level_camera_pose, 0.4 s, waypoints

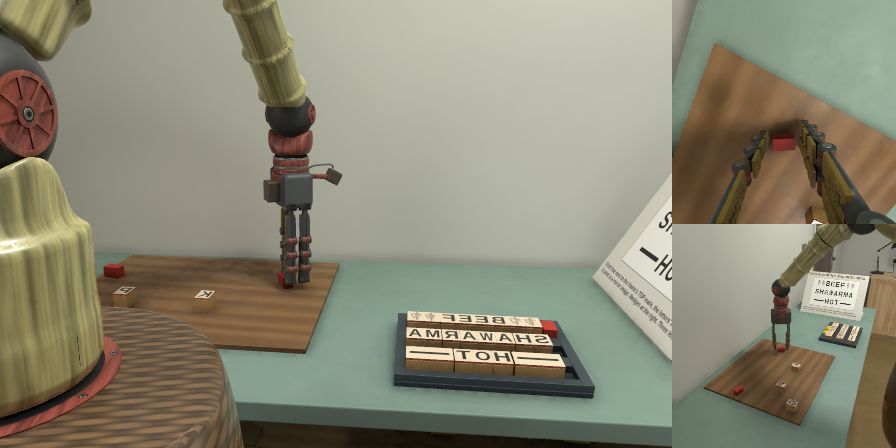R -80 344 1036, -1 100 -1, 39 -1 -92, 44. Base. Camera 386, 0 25 97, 100 0 0
R480586509499600499539499408044 B500500500

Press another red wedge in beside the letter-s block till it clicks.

R480586509500600500538500408024
